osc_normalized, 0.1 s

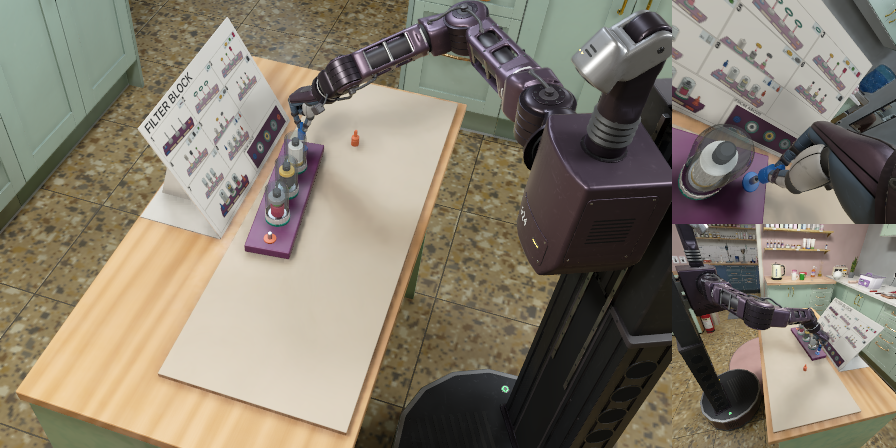R 436 -524 99, 0 0 -100, 73 -69 0, 0, tips 16 31 105, 14 46 106, 5 38 53, -9 36 47, -18 35 43. Base. Camera 562 749 1168, -11 -67 -74, -99 13 4

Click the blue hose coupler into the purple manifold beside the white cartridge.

[0.006, 0.012, -0.005, 0.002, 0.000, 0.004, 1.00, 0.000, 0.000, 0.000, 0.000, 0.000, 0.000, 0.000, 0.000, 0.000, 0.000, 0.000, 0.000, 0.000, 0.000, 0.000, 0.000, 0.000, 0.000]
